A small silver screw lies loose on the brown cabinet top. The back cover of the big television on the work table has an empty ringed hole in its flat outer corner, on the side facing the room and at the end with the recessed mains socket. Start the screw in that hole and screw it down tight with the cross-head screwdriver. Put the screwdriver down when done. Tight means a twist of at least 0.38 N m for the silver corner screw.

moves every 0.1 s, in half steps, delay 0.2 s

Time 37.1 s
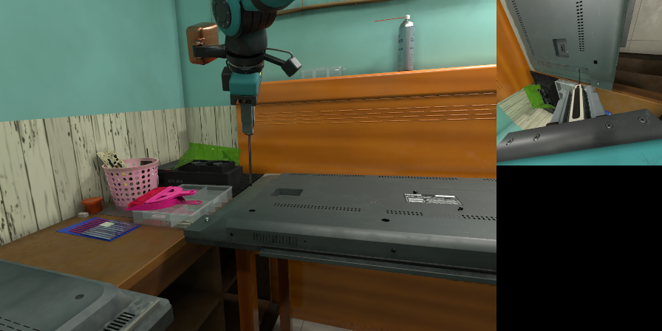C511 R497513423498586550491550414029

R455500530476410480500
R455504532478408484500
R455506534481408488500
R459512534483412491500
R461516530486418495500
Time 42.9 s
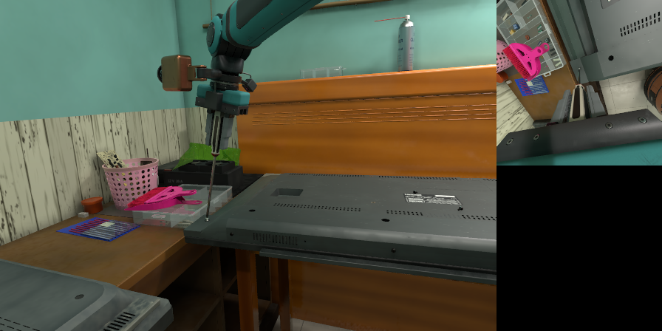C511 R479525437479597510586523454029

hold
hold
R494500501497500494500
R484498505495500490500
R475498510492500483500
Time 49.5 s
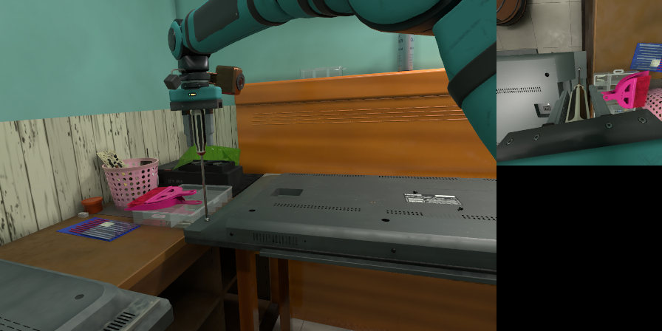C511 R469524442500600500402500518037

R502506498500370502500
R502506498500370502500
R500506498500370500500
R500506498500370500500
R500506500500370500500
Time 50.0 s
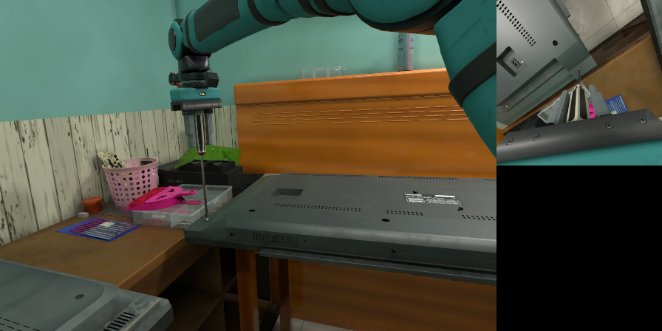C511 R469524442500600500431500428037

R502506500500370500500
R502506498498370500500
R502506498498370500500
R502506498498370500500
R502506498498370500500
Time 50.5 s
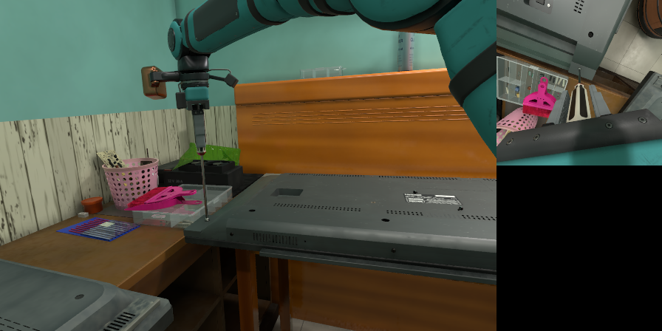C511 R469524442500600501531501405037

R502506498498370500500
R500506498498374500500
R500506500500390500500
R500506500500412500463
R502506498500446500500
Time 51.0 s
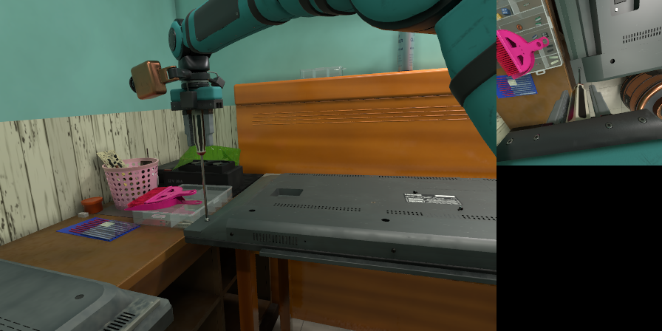C511 R469524442500600500596500474037

hold
hold
R500506498500502500500
R500506498500524500500
R500506498500550500500
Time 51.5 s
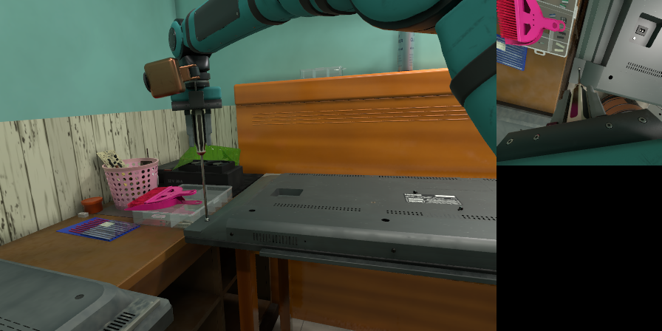C511 R469524442500600500599500514028

R500506498500586500500
R502506500500612502500
R502506500500628502500
R502506498500632502500
R500506498500636502500
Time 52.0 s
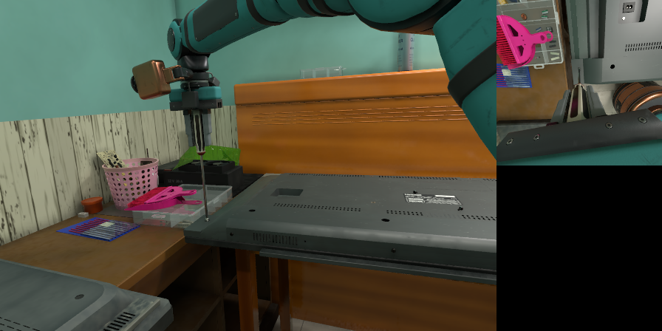C511 R469524442501600501598499480028

R500506498500636500500
R502506500500636500500
R502506500500634500500
R502506498502636500500
R502506498502636500500
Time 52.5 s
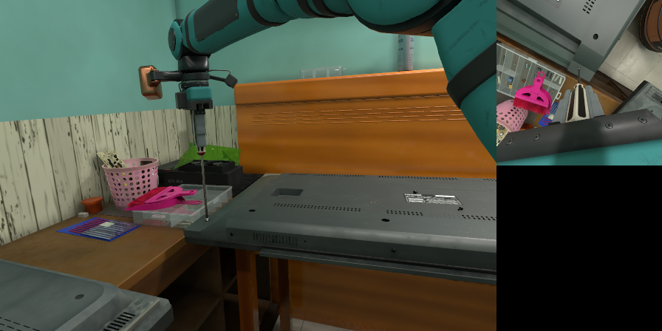C511 R469524442500600500527500404025

R502506498500636500500
R502506498500636500500
R502506498500636500500
R500506498500636500500
R500506498498636500500
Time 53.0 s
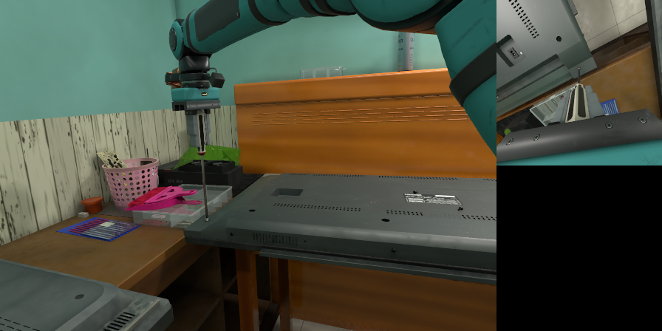C511 R469524442500600500434500425025

R500504498498636500500
R500504498498636500500
R500504496498636500500
R500504496498636500500
R500504496500636502500
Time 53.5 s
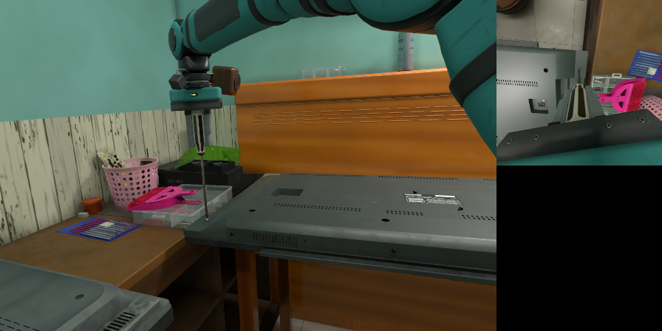C511 R469524442500600501401500516025

R500504498498636502500
R500504498498636502500
R500504498498638502500
R500504498500638502500
R500504498500636502500
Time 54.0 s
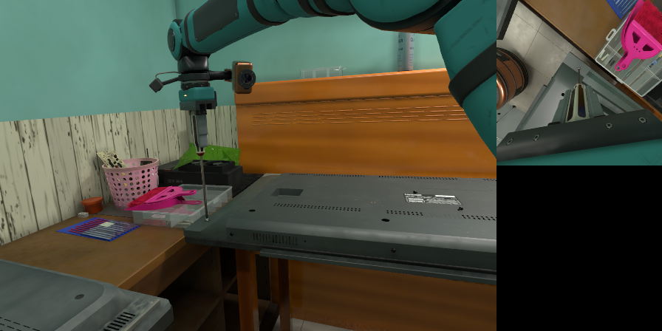C511 R469525442501600501461500592025

R500504498500632504500
R500504500500616504500
R500504500500594504500
R500504500500558502500
R500504498500530502500
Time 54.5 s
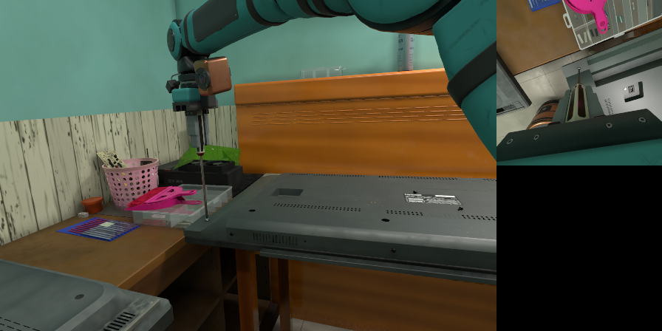C511 R469525442501600500554499584025

hold
hold
hold
R500504500500504502512
hold
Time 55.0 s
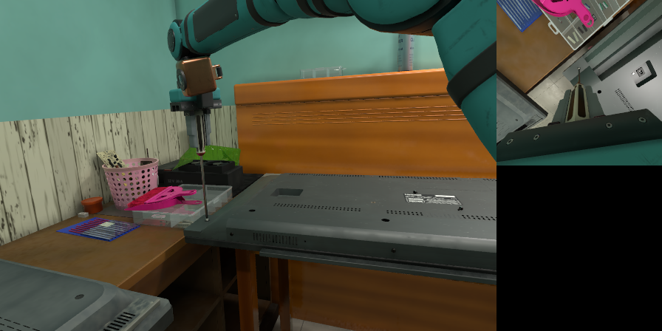C511 R469525442501600500573499568025

hold
hold
R502504498500498502500
R502504498500488502500
R500506498500474502500
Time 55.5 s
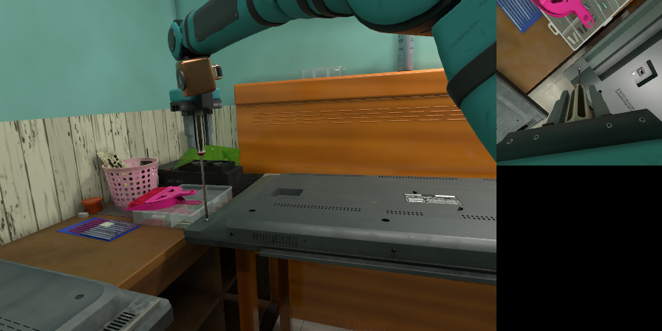C511 R469525442501600500574500567037

R500506498500456500500
R500506500500438500500
R500506500500412500500
R500506500500390500500
R500506498500376500500
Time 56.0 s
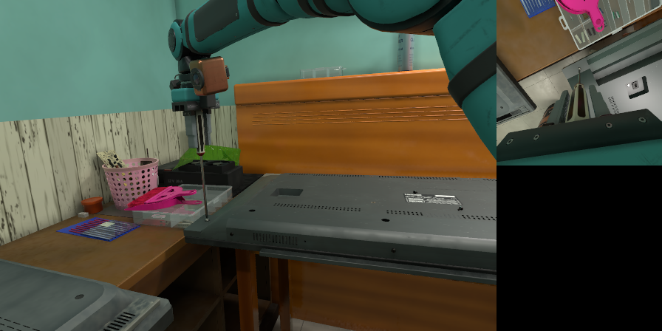C511 R469525442500600500556500583037

R502506498500372500500
R502506498500372500500
R502506500500372500500
R500506500502370500500
R500506498502370500500
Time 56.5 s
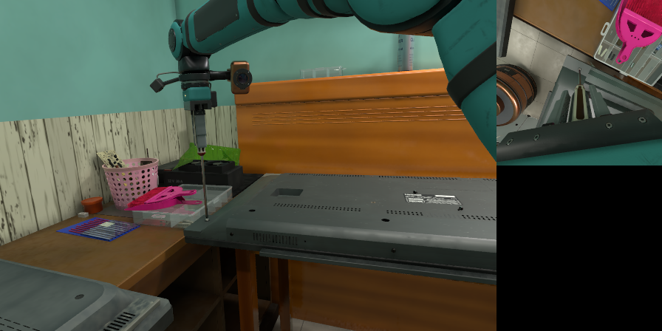C511 R469525442500600500461501592037

R500506498500370500500
R502506498500370500500
R502506500500370502500
R502506498500370502500
R502506498500370502500
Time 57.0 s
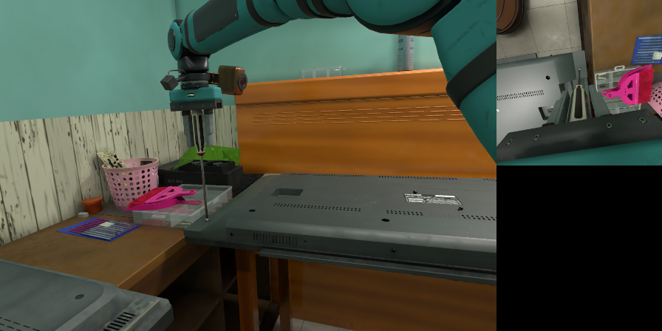C511 R469525442501600500404501527037

R500506498500370500500
R500506500500372500500
R500506500500372502500
R502506500500370502500
R502506498500370502500
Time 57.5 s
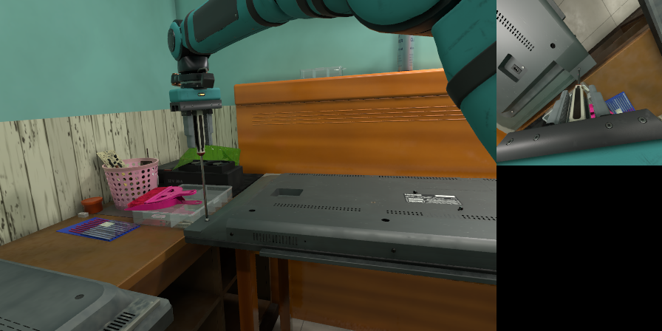C511 R469525442501600500431500428037

R502506498500370500500
R502506498500370500500
R502506498500370500500
R500506498500372500500
R500506498498372500500
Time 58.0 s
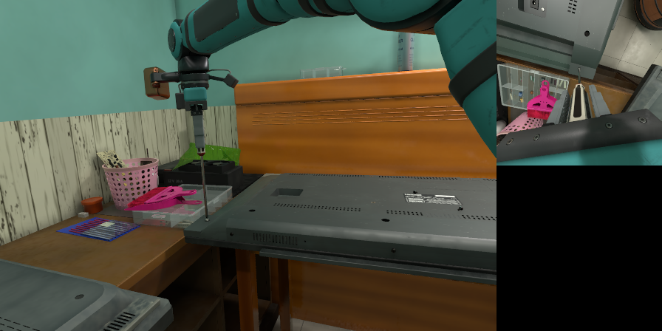C511 R469525442500600500513500401037

R500506500498370500500
R502506500498370500500
R502506500500374500500
R502506498500390500500
R502506498500414498500
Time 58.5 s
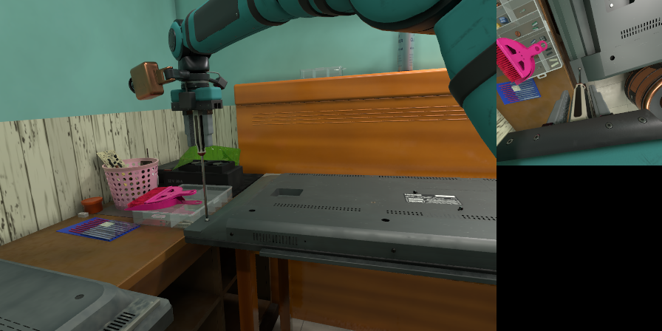C511 R469525442500600500590500456037

R502506498500448498463
R502506498500476498500
hold
hold
R500506498498514500500
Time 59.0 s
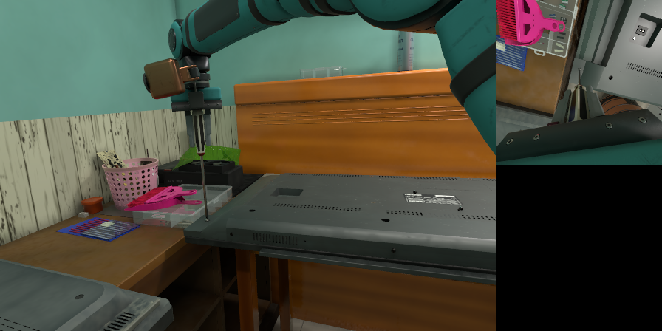C511 R469525442500600501599500514026

R500506498498538500500
R500506498498570500500
R502506498500600502500
R502506498500620502500
R502506498500630502500
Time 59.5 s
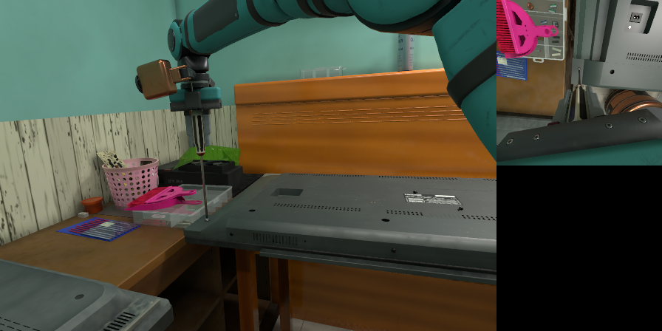C511 R469525442501600500600499495026

R500506498500634502500
R500506498500636502500
R500506498500638502500
R500506498500638502500
R500506498500636502500
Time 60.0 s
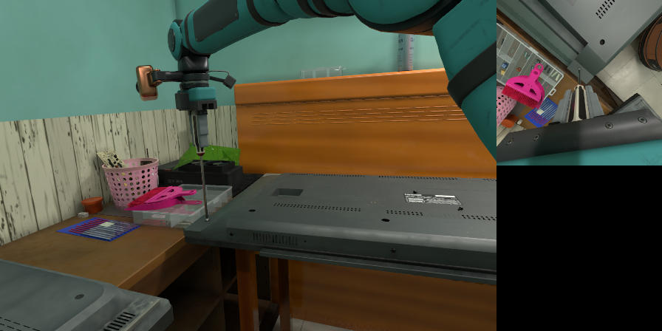C511 R469525442501600500547500412025

R500506498500636502500
R500506498500636502500
R500506498500636502500
R500504498500636502500
R500504498500638500500
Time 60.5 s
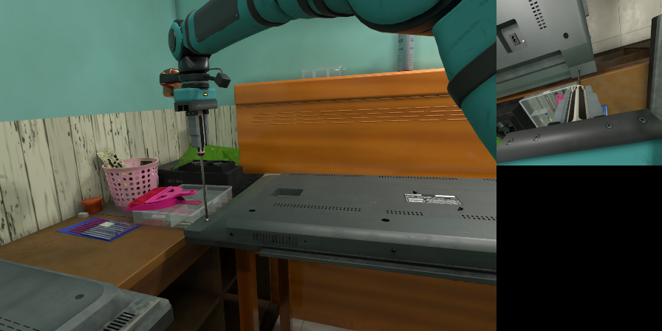C511 R469525442500600500459500409025

R500504498500638500500
R500504498500636500500
R500504498500636500500
R500504498500636500500
R500504498500636500500
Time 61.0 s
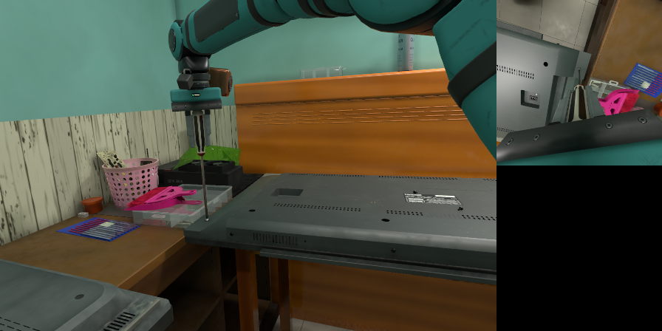C511 R469525442500600500400500496025

R500504498500636500500
R500504498500638500500
R502504498500638502500
R502504498500636502500
R502504500500636502500
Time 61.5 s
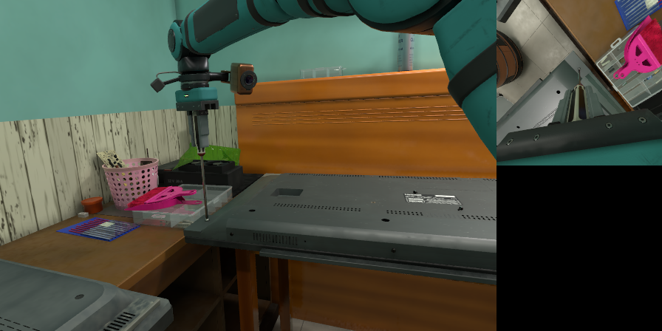C511 R469525442501600500444500583025

R500504500500636500500
R500504500500636500500
R500504498500626502500
R502504498500608502500
R502504498500576502500
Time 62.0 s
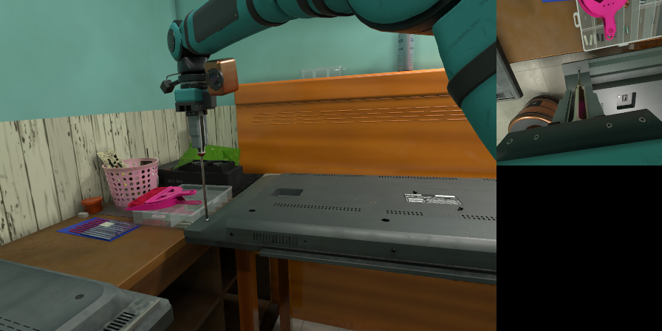C511 R469525442501600500539499592025

R502504498500544502500
hold
hold
hold
hold
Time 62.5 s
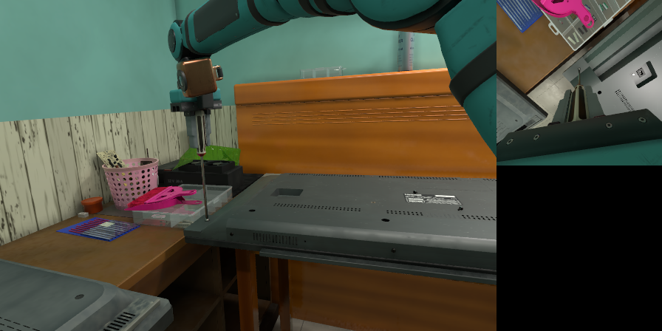C511 R469525442500600501573499568025

R500504500498502500512
hold
hold
R502504498
R502504498500496500500
R502504498500484500500
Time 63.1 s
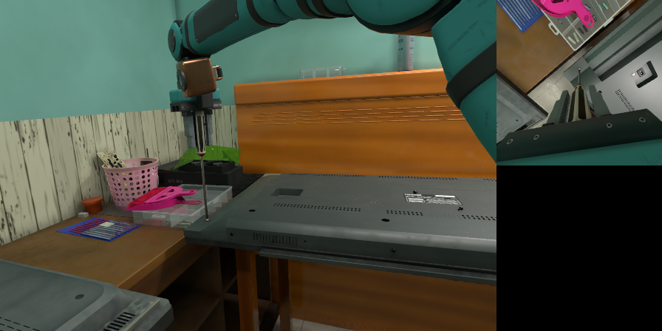C511 R469525442500600500573500568037

R502506498500466500500
R502506498500448500500
R502506498500426500500
R502506498500404500500
R502506498500386500500
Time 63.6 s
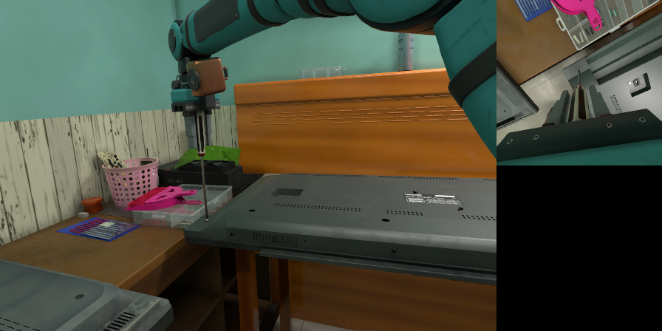C511 R469525442500600500556500583037

R500506498500378500500
R500506498500374500500
R500506498500374500500
R502506498500374500500
R502506500500374500500
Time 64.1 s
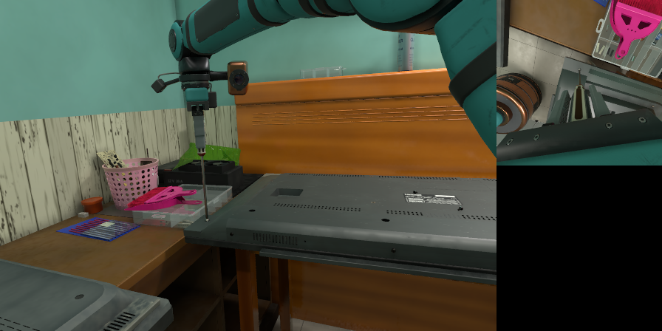C511 R469525442500600500472500596037

R502506500502374500500
R500506500502374500500
R500506498502374500500
R502506498500374500500
R502506498500374500500
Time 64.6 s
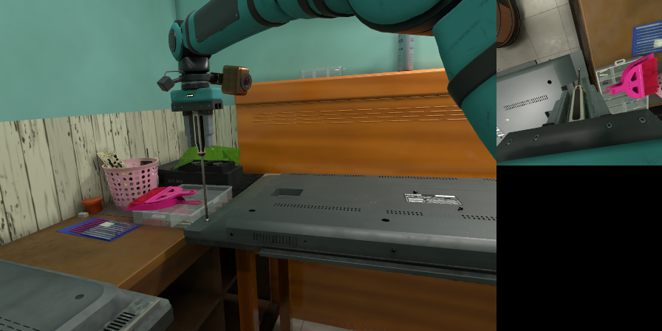C511 R469525442500600500409500541037

R502506500500374500500
R502506498500374502500
R502506498500374502500
R500506498500374502500
R500506498500374500500
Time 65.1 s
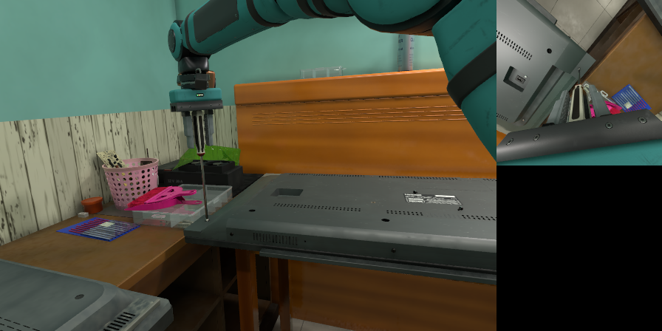C511 R469525442500600500419500441037

R500506500500374500500
R502506500500374500500
R502506500500374500500
R502506498500372500500
R502506498498372500500
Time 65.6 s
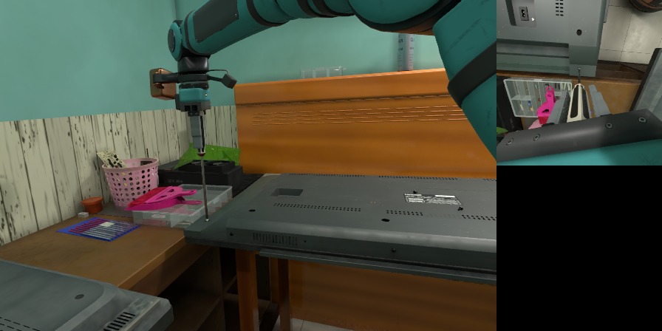C511 R469525442500600500502500400037

R502506498498374500500
R502506498498384500500
R502506498498404500500
R502506498500432500463
R500506498500464500500
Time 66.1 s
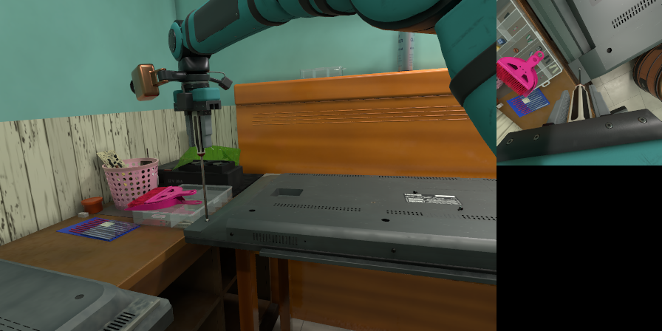C511 R469525442500600501577500436037

hold
hold
hold
hold
hold
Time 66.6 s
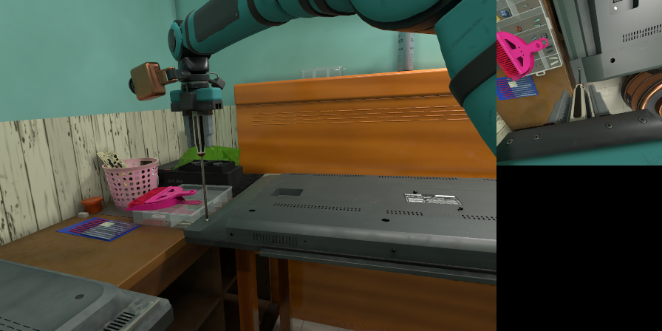C511 R469525442500600500593500463036

hold
R502506500500512500500
R502506500500534500500
R502506500500564500500
R502506498500594500500
R502506498500614502500
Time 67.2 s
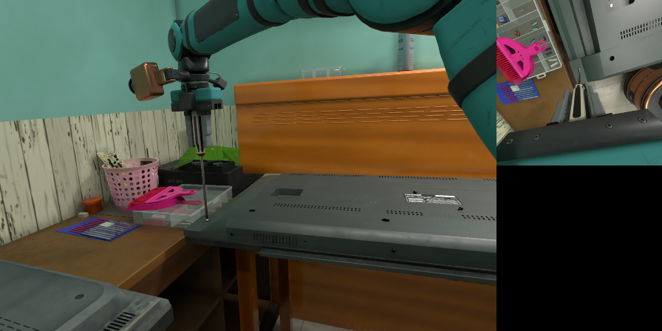C511 R469525442500600500590500457028

R502506498500622502500
R500506498500626500500
R500506498500626500500
R500506498500626500500
R502506498500626500500
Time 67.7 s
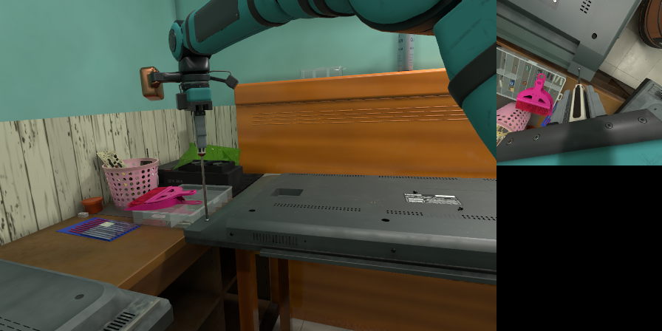C511 R469525442500600500524500403028

R502506498500628500500
R502506498500628500500
R502506498500628500500
R500506498500626500500
R500504498500626500500
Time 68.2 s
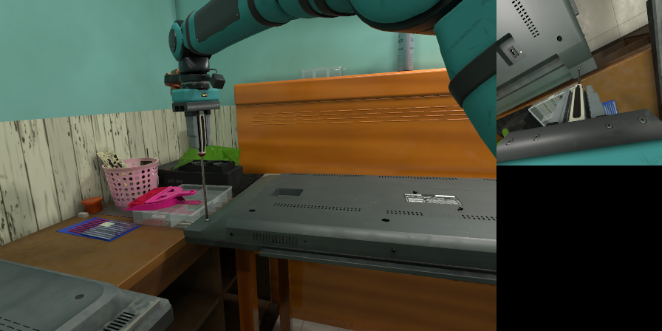C511 R469525442500600500443500418028

R500504498500626500500
R500504498500626500500
R500504498500628500500
R500504498500628500500
R502504498500628502500
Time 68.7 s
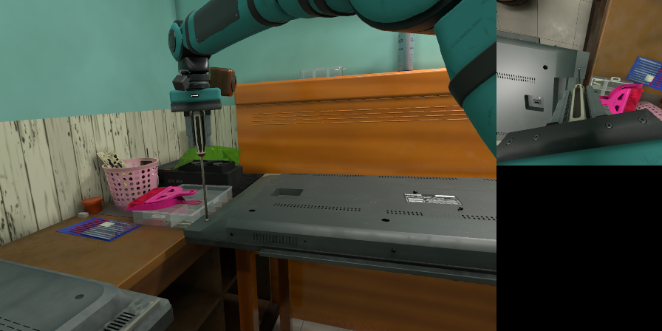C511 R469525442500600501400500506028

R502504498500616502500
R500504498500598502500
R500504498498576502500
R500504498498558502500
R500504498500540502500
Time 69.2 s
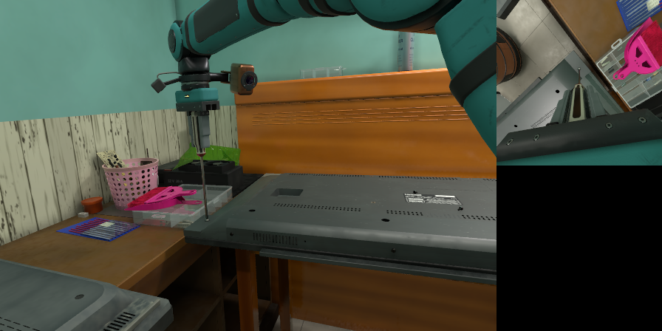C511 R469525442501600501438500578028

R500504498500524502500
hold
hold
hold
R500504498500514502500
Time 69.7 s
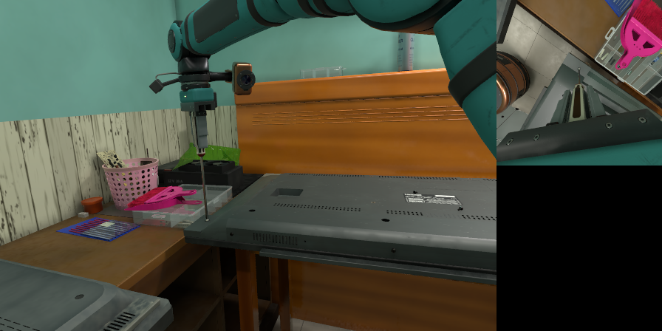C511 R469525442501600501456500590028

R500504498500524502500
R500504498500530502500
R500504498500530502500
R500504498500524502500
hold
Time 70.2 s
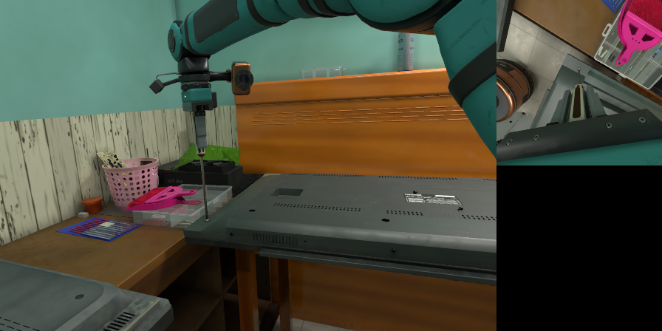C511 R469525442501600501466500594028

hold
hold
R500504498500516502500
R500504498500526502500
R500504498500524502500
